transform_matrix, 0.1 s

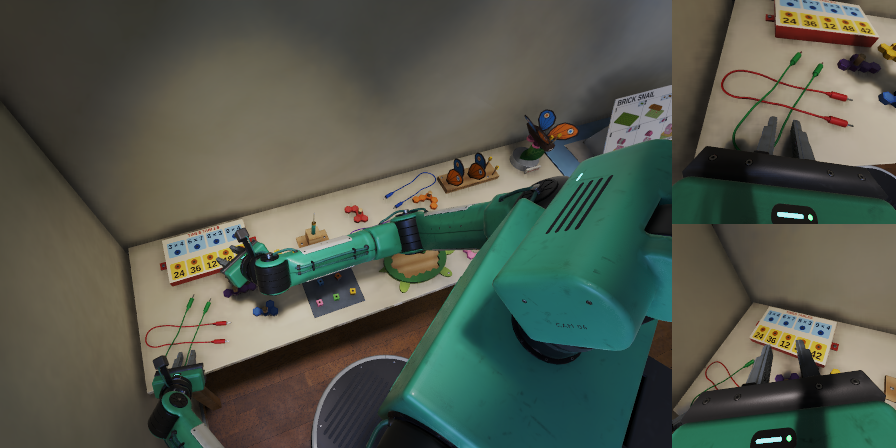R 637 22 188, 81 -3 -58, -4 -100 0, 35. L 593 256 15, 56 -51 -66, -67 -74 0, 21. Base. Camera 181 268 1108, 27 -46 -85, -80 -60 6
right matrix: 0.583 -0.036 0.812 0.637 -0.024 -0.999 -0.027 0.022 0.812 -0.004 -0.583 0.188; gripper: 0.035
left matrix: 0.489 -0.672 0.556 0.593 -0.443 -0.740 -0.506 0.256 0.751 0.001 -0.660 0.015; gripper: 0.021
base: 0.000 0.000 0.000

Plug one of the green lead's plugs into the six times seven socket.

right matrix: 0.584 -0.036 0.811 0.638 -0.023 -0.999 -0.027 0.023 0.811 -0.003 -0.584 0.187
left matrix: 0.500 -0.672 0.547 0.594 -0.446 -0.741 -0.502 0.256 0.742 0.007 -0.670 0.008; gripper: 0.022
